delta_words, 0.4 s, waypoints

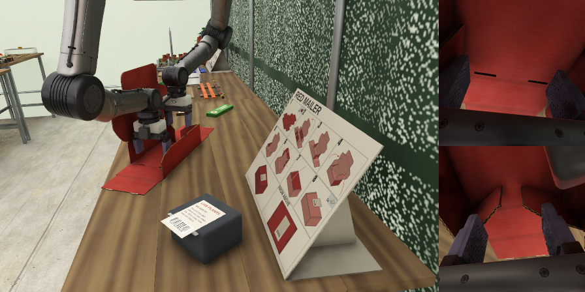R -169 392 1173, -1 100 -1, -95 0 32, 67. L -240 431 1008, 0 100 0, 95 0 -31, 93. Base. Camera 1277, -2 39 92, 100 4 0

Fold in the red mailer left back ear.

R right 6 down 12 away 4 tipright 1 open 2 L left 10 near 40 tipaway 0 close 40 B500500500
